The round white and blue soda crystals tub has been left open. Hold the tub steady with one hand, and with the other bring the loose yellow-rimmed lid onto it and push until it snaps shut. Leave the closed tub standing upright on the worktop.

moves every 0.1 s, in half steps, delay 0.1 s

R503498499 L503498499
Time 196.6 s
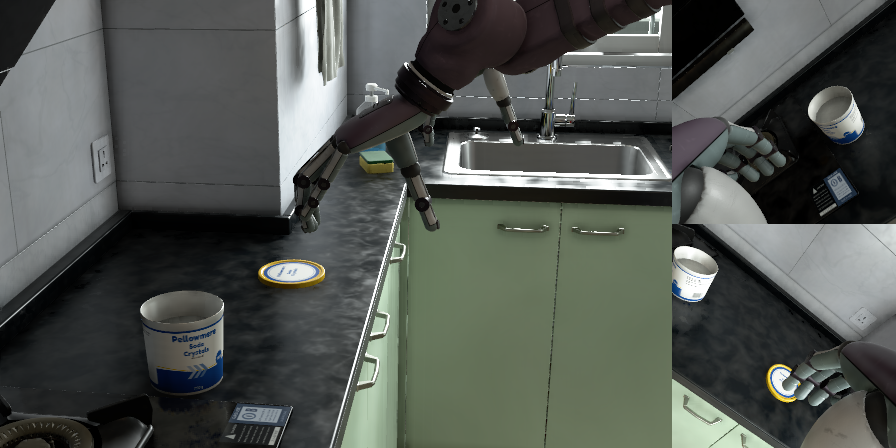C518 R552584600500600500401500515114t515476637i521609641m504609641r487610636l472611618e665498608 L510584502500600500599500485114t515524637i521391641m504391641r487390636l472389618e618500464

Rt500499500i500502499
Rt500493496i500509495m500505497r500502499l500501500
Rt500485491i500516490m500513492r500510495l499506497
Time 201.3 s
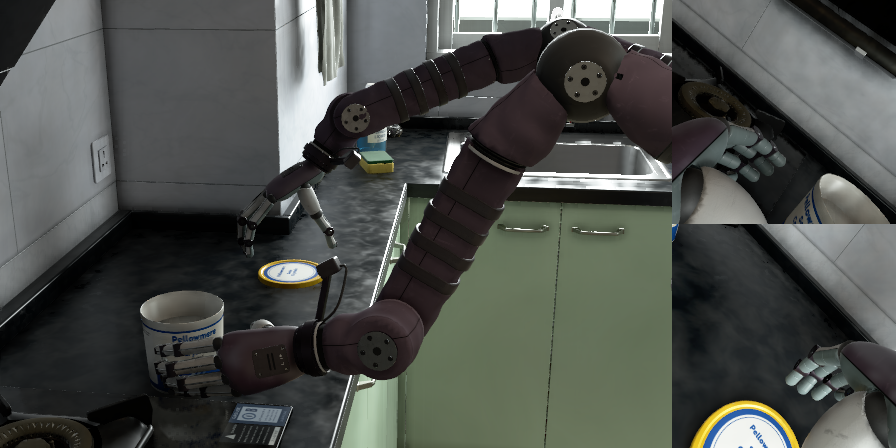C518 R479639631499600496403498475114t515470634i521615637m504616638r487616632l471617614e592555633 L460630521445531577581500558114t515524637i521391641m504391640r487390636l472389618e567543501

R504524498 L480512530
R504540498 L465520549
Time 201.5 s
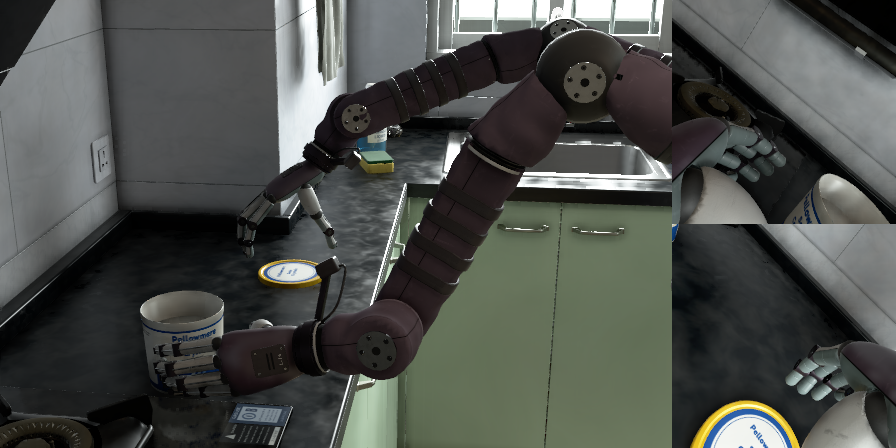C518 R479640631499600496403498475114t515470634i521615637m504616637r487616632l471617614e592555633 L459630522445531577581500558114t515524637i521391641m504391640r487390636l472389618e567543501

R503546499 L459526560
R503544499 L457524560
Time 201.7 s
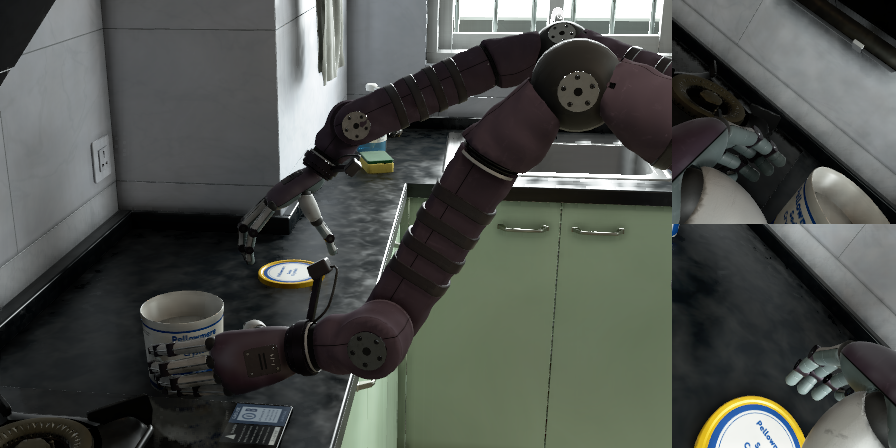C518 R480643631499600496403498475114t515470634i521615637m504616638r487616632l471617614e592557633 L456632526445531577581500558114t515524637i521391641m504391640r487390636l472389618e566546503

R503538499 L461522556
R501530498 L468516546
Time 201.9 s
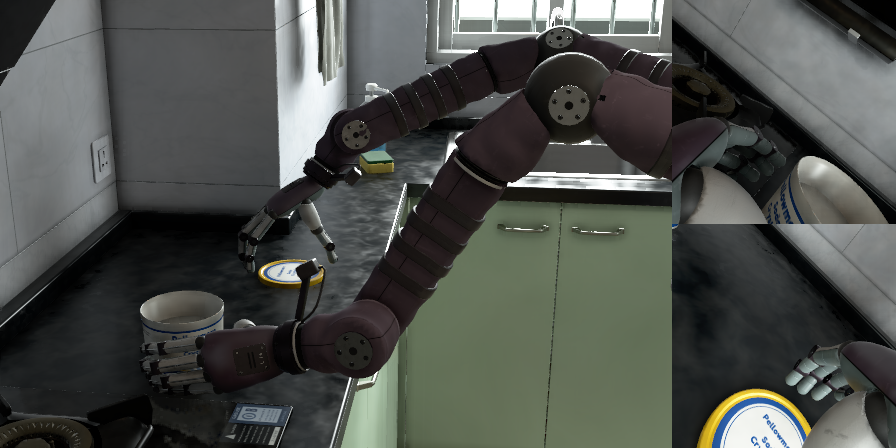C518 R480647631499600496403498475114t515470634i521615637m504616638r487616632l471617614e591558633 L452635531445531578582500558114t515524637i521391641m504391640r487390636l472389618e565550506

R501520498 L475512537
R503514499 L487506522
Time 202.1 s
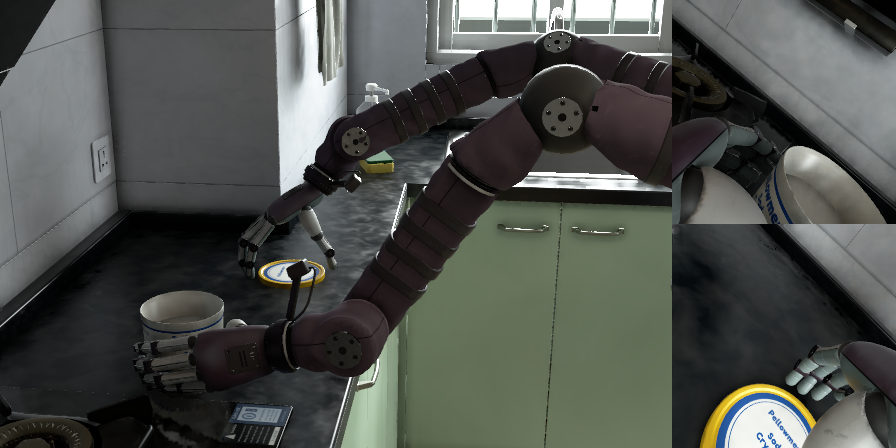C518 R479649631499600496403498475114t515470634i521615637m504616637r487616632l471617614e591560633 L450636535445531577582500558114t515524637i521391641m504391640r487390636l472389618e564554508

hold
R504506498 L500500504
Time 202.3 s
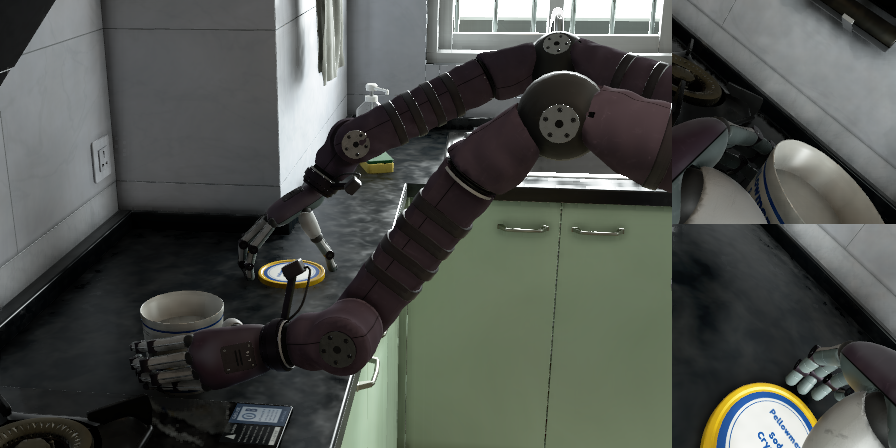C518 R479650631498600496403498475114t515470634i521615637m504615637r487616632l471617614e590560633 L448637537445531577581500558114t515525637i521391641m504391640r487390636l472389618e564556509

R504506498501498498500
hold
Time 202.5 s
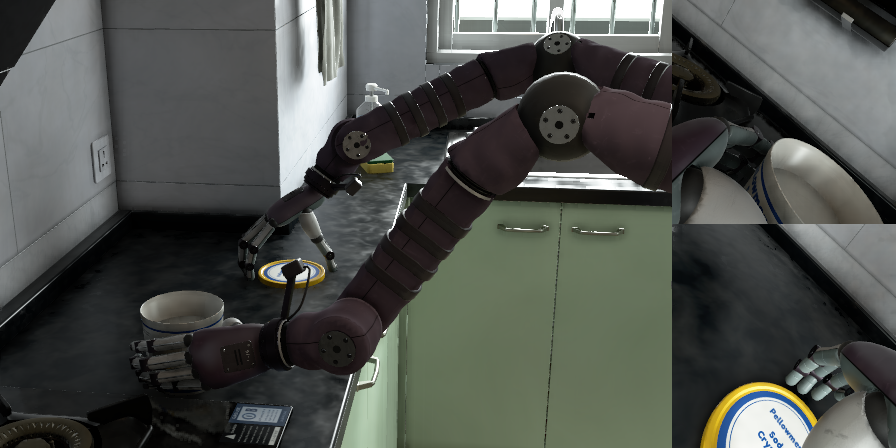C518 R479650631498600496403497475114t515469634i521615637m504615637r487616632l471617614e590561633 L448637537445531577581500558114t515525637i521391641m504391640r487390636l472389618e564556509

R504504498
hold
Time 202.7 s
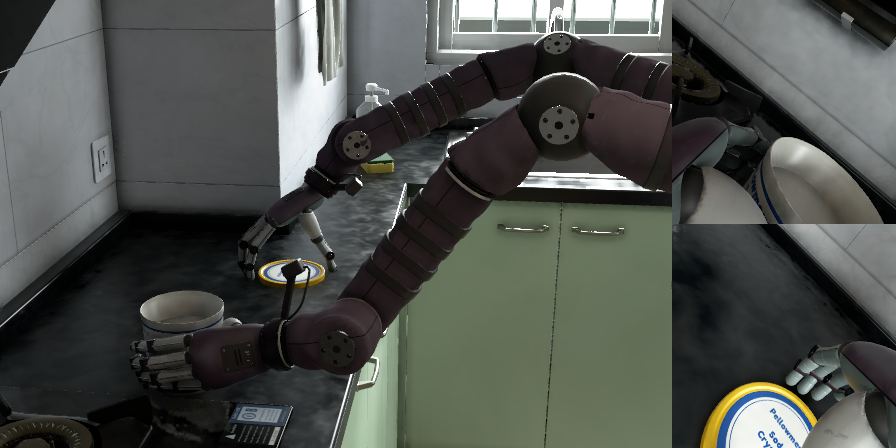C518 R479650631498600496403497474114t515469634i521615637m504615637r487616632l471617614e591561633 L448637537445531577581500558114t515525637i521391641m504391640r487390636l472389618e564556509

Lt500496502i500505500m500505500r500505500l500504502
R504498498
R504492498500500500500 Lt500501500i500505500m500505500r500505500
